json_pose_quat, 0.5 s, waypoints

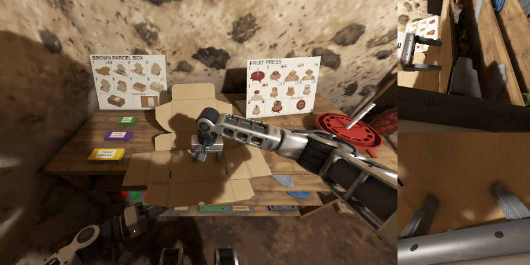R 433 -29 815, 1 0 -100, 0 100 0, 86. L 260 104 792, 47 -85 -22, -11 19 -97, 0. Base. Head 0 45. Camera 120 0 1281, 71 0 -71, 0 -100 0
{"right": {"position": [0.433, -0.029, 0.815], "rotation": [0.006, -0.002, 1.000, 0.000], "gripper": 0.086}, "left": {"position": [0.260, 0.104, 0.792], "rotation": [0.155, -0.198, 0.757, -0.603], "gripper": 0.000}, "base": [0.000, 0.000, 0.000], "head": [-0.001, 0.786]}

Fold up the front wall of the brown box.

{"right": {"position": [0.430, -0.031, 0.804], "rotation": [0.001, -0.002, 1.000, 0.000]}, "left": {"position": [0.289, 0.102, 0.857], "rotation": [0.093, -0.155, 0.830, -0.528]}}
